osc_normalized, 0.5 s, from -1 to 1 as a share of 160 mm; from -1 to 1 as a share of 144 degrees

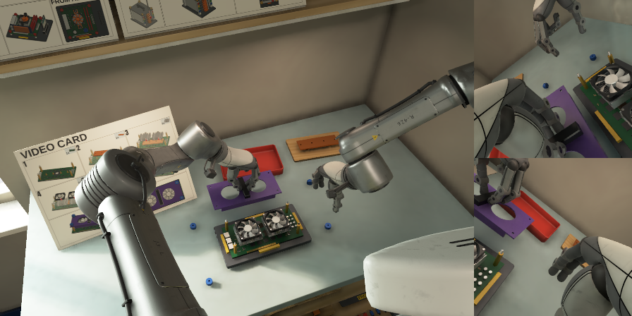R 568 -185 922, 0 0 -100, 100 1 0, 73, tips 11 6 134, 26 95 135, 7 95 135, -11 43 71. L 692 16 907, -2 -1 -100, 0 100 -1, 10, tips 16 -37 133, 26 -64 135, 7 -64 135, -11 -47 60. Base. Camera 33 223 1734, 67 -19 -72, -31 -95 -3

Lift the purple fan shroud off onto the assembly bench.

[0.000, 0.000, 0.000, 0.000, 0.000, 0.000, -0.41, 0.000, 0.000, 0.000, 0.000, 0.000, 0.000, 0.000, 0.000, 0.000, 0.000, 0.000, 0.000, 0.076, 0.006, -0.293, 0.000, 0.004, 0.002, 1.00, -0.006, 0.054, 0.025, 0.004, -0.026, 0.008, 0.000, -0.023, 0.007, 0.000, 0.000, 0.000, 0.000, 0.000, 0.000]
